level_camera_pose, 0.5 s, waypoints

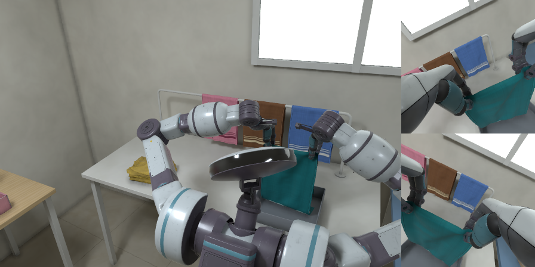R 443 679 1133, -10 98 16, 46 -10 88, 0, tips 21 49 153, 30 66 154, 6 65 154. L 281 679 1218, 18 98 1, -46 9 -88, 0, tips 22 -48 153, 30 -66 154, 6 -61 155. Base. Camera 1816, -2 44 90, 100 4 0
R611670533490598516546490588000t500500500i500500500m500500500 L570670555518598501454509412000t500500500i500500500m500500500 B500500500

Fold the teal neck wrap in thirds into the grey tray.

R607677526489599513547493588000t501509497i500493498m500498499 L566677548517599499454507411000t501491497i500505498m500504498
